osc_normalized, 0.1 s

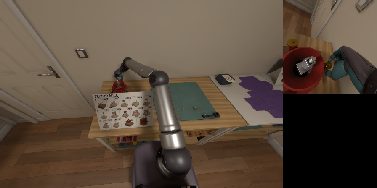R 722 304 160, 0 -1 -100, 49 87 0, 17, tips 15 24 124, 15 68 126, 7 45 70, -10 42 62, -21 41 56. Base. Camera 21 149 759, 65 -5 -76, -8 -100 0

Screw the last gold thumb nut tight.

[0.000, 0.000, 0.000, 0.000, 0.000, 0.000, 0.65, -0.038, 0.013, 0.000, 0.034, -0.014, 0.000, 0.000, 0.000, 0.000, 0.000, 0.000, 0.000, 0.000, 0.000, 0.000, 0.000, 0.000, 0.000]
